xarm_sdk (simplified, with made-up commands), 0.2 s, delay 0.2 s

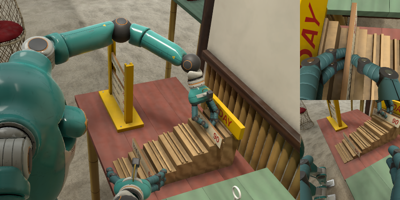R 334 -212 278, 18 87 -46, 98 -21 0, 126, tips 0 -75 146, 12 74 147, -12 74 147. L 632 100 172, 26 -50 -83, -94 -32 -10, 2, tips 0 8 143, 12 -11 145, -12 -11 145. Base. Camera 250 -885 1022, 13 80 -59, 99 -13 5
right.set_servo_cartesian([333.9, -212.3, 278.0, -179.9, -62.6, 77.8])
right.set_gripper_position(850)
right.move_thumb(0.0, -74.9, 145.6)
right.move_index(11.5, 73.6, 146.7)
right.move_middle(-11.5, 73.6, 146.7)
left.set_servo_cartesian([631.9, 100.0, 172.2, -172.9, -33.7, -75.4])
left.set_gripper_position(14)
left.move_thumb(0.0, 8.3, 142.7)
left.move_index(11.5, -11.1, 145.0)
left.move_middle(-11.5, -10.6, 145.3)
base.move(0.0, 0.0, 0.0)

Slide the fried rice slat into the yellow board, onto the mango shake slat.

right.set_servo_cartesian([334.0, -212.5, 278.0, -179.9, -62.6, 77.8])
left.set_servo_cartesian([621.4, 105.6, 242.3, -172.9, -33.7, -75.4])
left.set_gripper_position(0)
left.move_thumb(0.0, -23.7, 120.6)
left.move_index(11.5, 16.9, 129.2)
left.move_middle(-11.5, 18.4, 129.3)
